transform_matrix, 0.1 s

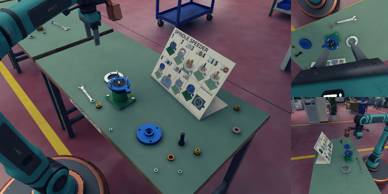R 451 191 331, 0 0 -100, 0 100 0, 70. Camera 118 -678 789, 43 61 -66, 82 -58 -1
matrix: -1.000 -0.001 0.001 0.451 -0.001 1.000 0.001 0.191 -0.001 0.001 -1.000 0.331; gripper: 0.070

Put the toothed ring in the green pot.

matrix: -1.000 0.008 0.001 0.472 0.008 1.000 0.001 0.214 -0.001 0.001 -1.000 0.289; gripper: 0.035
